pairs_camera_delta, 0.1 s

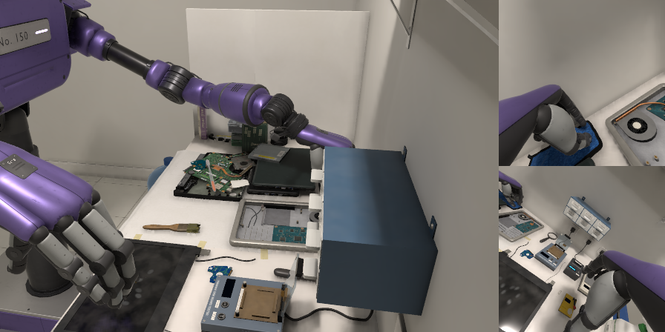R -298 173 683, 0 89 46, 99 8 -15, 168, tips 26 -19 216, 37 182 218, 7 183 219, -22 184 213, -49 181 180. L 300 80 1356, 23 93 28, -95 16 27, 7, tips 25 -58 218, 27 -107 220, 11 -76 130, -17 -70 116, -37 -69 104. Camera 725, 0 -89 -46

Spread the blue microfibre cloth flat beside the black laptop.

R: position x=+0 y=+1 z=-1 rotation rx=+0.1 ry=+0.1 rz=+0.0 thumb thumb_x=+0 thumb_y=+0 thumb_z=+0 index index_x=+0 index_y=+0 index_z=+0 middle middle_x=+0 middle_y=+0 middle_z=+0 ring ring_x=+0 ring_y=+0 ring_z=+0 little little_x=+0 little_y=+0 little_z=+0 | L: position x=-3 y=+7 z=-4 rotation rx=-0.1 ry=+0.0 rz=+0.0 grip=+5 thumb thumb_x=+2 thumb_y=+6 thumb_z=+1 index index_x=+0 index_y=+0 index_z=+0 middle middle_x=+0 middle_y=+0 middle_z=+0 ring ring_x=+0 ring_y=+0 ring_z=+0 little little_x=+0 little_y=+0 little_z=-1
